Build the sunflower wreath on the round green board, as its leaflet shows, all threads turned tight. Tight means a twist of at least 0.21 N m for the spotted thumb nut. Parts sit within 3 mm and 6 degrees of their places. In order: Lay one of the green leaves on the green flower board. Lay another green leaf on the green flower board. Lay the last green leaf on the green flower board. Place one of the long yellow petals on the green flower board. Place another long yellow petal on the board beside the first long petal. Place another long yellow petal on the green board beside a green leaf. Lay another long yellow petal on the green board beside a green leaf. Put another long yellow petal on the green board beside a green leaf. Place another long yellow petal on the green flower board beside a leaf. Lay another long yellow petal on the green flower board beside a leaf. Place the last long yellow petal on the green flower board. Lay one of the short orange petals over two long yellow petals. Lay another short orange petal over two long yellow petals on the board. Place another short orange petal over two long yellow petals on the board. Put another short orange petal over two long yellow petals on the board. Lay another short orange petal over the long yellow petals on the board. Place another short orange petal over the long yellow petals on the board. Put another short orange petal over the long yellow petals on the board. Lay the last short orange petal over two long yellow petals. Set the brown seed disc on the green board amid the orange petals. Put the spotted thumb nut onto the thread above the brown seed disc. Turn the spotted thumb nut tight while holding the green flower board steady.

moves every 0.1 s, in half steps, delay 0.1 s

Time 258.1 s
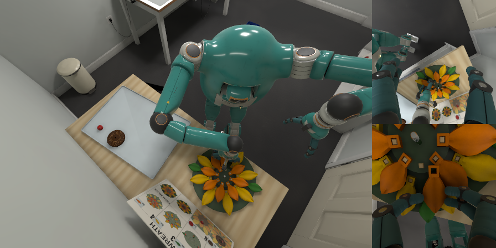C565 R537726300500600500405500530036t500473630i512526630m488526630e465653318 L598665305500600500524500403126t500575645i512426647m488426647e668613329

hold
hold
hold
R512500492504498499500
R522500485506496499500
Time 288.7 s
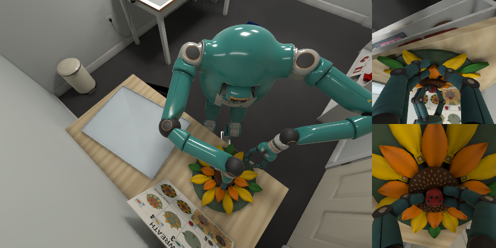C565 R534723277500600500517500599033t500474629i512524631m488525630e471666318 L567722293453585476545500411013t500516645i512486647m488486647e665648317

R500500498500384500500 L498508500t500496500i500505500m500505500
R500500500500386500500 L498508500t500496500i500505500m500505500
R500498500500386500500 L498508500t500496500i500506500m500506500
R500500500502386500500 L500508500t500496500i500505500m500505500
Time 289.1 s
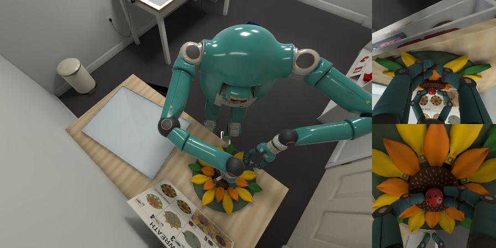C565 R534723277500600499437500578033t500474629i512524631m488525630e471662317 L566724293453585476545500411003t500511645i512492647m488492647e664649317

R502500500502384498500 L500506500t500496501
R502498500500384498500 L500506500t500498500
R500498500500384500500 L500506500t500495498i500506498m500506498
R500498500500384500500 L500506500t500488493i500510495m500510495
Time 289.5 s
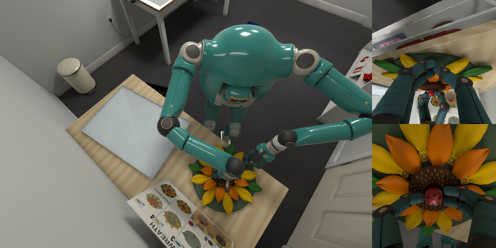C565 R535723277500600500400500504033t500474629i512524631m488525630e471659317 L566726293453585476545500411000t500507646i512496647m488496647e664651317

R500500498500384500500 L500508500t500480489i500516492m500516492
R498500500500386500500 L500508500t500486492i500511494m500511494
R498500500500384498500 L500506500t500494497i500505498m500505498
R500500500500384498500 L500504500t500501500i500499500m500499500
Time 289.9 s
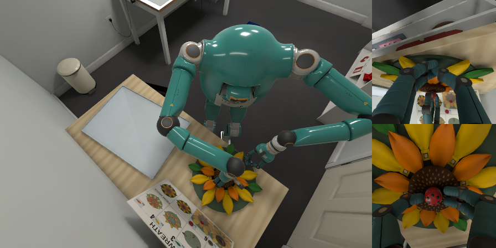C565 R534723277500600500431500427033t500474629i512524631m488525630e471657316 L566727293453585476545500411000t500504644i512499645m488499645e664652317

R500500500500384500500 L500508500t500501500
R500498500500384500500 Le497502497
R500498498500384500500 L500510500i500498501
R500500498500386500500
